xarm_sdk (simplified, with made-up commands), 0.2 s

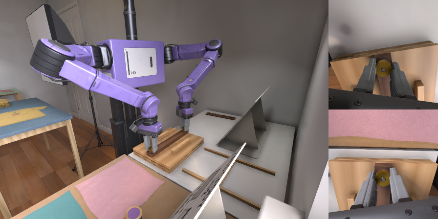R 366 -146 852, 0 0 -100, -94 -34 0, 27. L 330 118 851, 0 -1 -100, 98 -22 0, 29. Base. Camera 873 -507 1239, -71 63 -32, 67 74 -3
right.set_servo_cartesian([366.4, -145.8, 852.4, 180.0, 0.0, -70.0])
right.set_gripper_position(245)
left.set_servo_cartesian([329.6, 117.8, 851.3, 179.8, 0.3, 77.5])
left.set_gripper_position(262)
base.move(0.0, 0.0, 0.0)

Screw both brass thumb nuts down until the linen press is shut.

right.set_servo_cartesian([366.4, -144.3, 852.4, 180.0, 0.0, -100.5])
right.set_gripper_position(1)
left.set_servo_cartesian([329.8, 117.8, 851.3, 179.8, 0.3, 46.7])
left.set_gripper_position(0)
